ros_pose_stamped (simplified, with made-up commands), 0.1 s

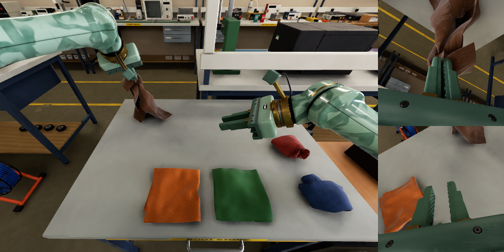R 498 -103 999, 34 77 -53, 91 -41 0, 20. L 705 204 1042, 59 0 -81, -26 95 -19, 3. Base. Head 0 43. Camera 197 0 1268, 73 0 -68, 0 -100 0
right_pose: {position: {x: 0.4976, y: -0.1029, z: 0.9986}, orientation: {x: -0.735, y: -0.476, z: -0.405, w: 0.265}}
right_gripper: {position: 0.0203}
left_pose: {position: {x: 0.7051, y: 0.2043, z: 1.0416}, orientation: {x: -0.155, y: 0.938, z: -0.050, w: 0.305}}
left_gripper: {position: 0.0028}
base: {forward: 0.0000, left: 0.0000, turn_left: 0.000}
head: {pan: 0.000, tilt: 0.752}

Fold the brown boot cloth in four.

right_pose: {position: {x: 0.4976, y: -0.1029, z: 0.9987}, orientation: {x: -0.735, y: -0.476, z: -0.405, w: 0.265}}
left_pose: {position: {x: 0.6902, y: 0.1897, z: 1.0827}, orientation: {x: -0.208, y: 0.936, z: -0.060, w: 0.277}}
left_gripper: {position: 0.0000}
base: {forward: 0.0000, left: 0.0001, turn_left: 0.000}
